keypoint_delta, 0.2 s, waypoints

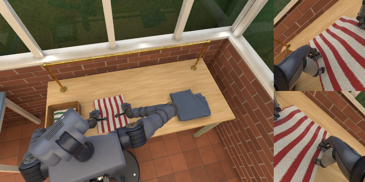R -73 1258 513, -8 100 1, -30 -3 95, 35, tips 15 21 124, 21 71 126, 4 72 125, -13 72 121, -27 74 109. L -281 1257 455, 6 100 5, 21 3 -98, 36, tips 15 -21 124, 21 -72 125, 4 -72 125, -12 -72 121, -28 -74 109. Base. Camera 1273, 3 87 50, 100 -3 0

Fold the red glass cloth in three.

R499502505497500514505501487t500507500i500490500m500492500r500492500l500492500 L498501505498500513503501487t500494500i500508500m500507500r500507500l500509500 B500500500
